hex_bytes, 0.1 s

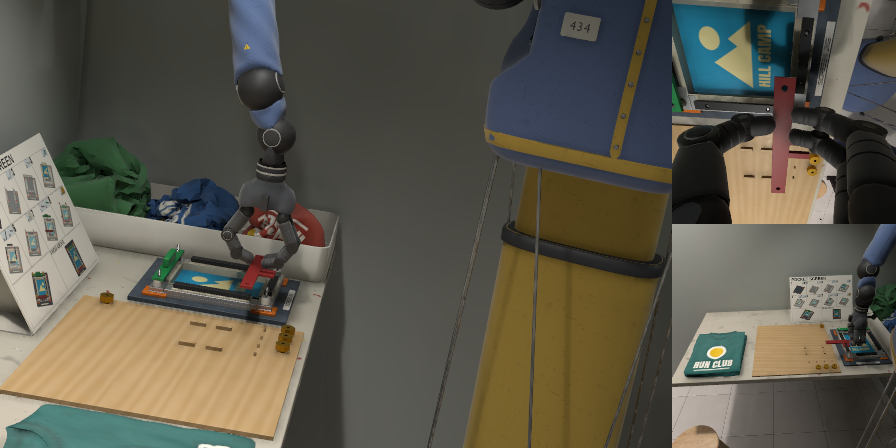R -53 698 2019, 0 100 -2, 100 0 -8, 16, tips 0 -22 159, 15 17 160, -15 17 160. Camera 803, 4 28 96, 99 -15 0

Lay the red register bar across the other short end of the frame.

9418407FF800800800FD8800800800800800800800800800
